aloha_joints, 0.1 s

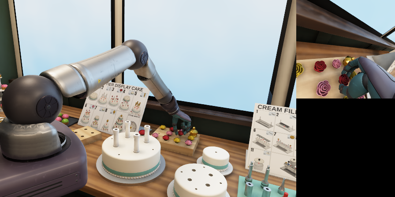R joints -18 76 8 50 -55 33 75, 755 213 871, 0 -1 -100, 97 -26 0, 25, tips 15 27 124, 24 67 126, 6 68 125, -10 40 61, -21 40 55. Torso joints 783. Base. Camera -14 -501 1343, 59 76 -28, 80 -60 4
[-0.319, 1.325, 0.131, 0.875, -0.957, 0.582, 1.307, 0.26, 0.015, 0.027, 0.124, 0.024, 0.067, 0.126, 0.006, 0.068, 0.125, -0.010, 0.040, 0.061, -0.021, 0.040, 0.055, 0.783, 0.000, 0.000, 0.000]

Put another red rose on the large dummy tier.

[-0.321, 1.171, 0.119, 1.038, -0.947, 0.601, 1.362, 0.10, 0.016, 0.034, 0.122, 0.023, 0.062, 0.125, 0.006, 0.063, 0.124, -0.010, 0.040, 0.059, -0.021, 0.040, 0.054, 0.783, 0.000, 0.000, 0.000]
